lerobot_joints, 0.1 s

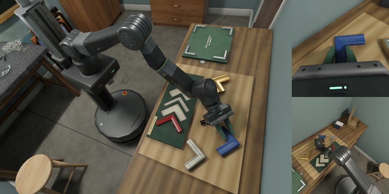R joints -6 78 54 -86 28 -70, 898 -17 885, 68 -40 -62, -50 -86 0, 32. Torso joints 533. Base. Camera 834 -325 1599, -42 36 -83, 83 53 -19
{"j1.pos": -6.3, "j2.pos": 77.8, "j3.pos": 54.1, "j4.pos": -85.9, "j5.pos": 28.0, "j6.pos": -70.1, "grip.pos": 29, "t1.pos": 532.7, "forward.pos": 0.0, "left.pos": 0.0, "turn_left.pos": 0.0}

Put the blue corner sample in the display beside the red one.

{"j1.pos": -6.3, "j2.pos": 75.5, "j3.pos": 55.7, "j4.pos": -84.4, "j5.pos": 27.3, "j6.pos": -72.6, "grip.pos": 20, "t1.pos": 532.8, "forward.pos": 0.0, "left.pos": -0.1, "turn_left.pos": 0.0}
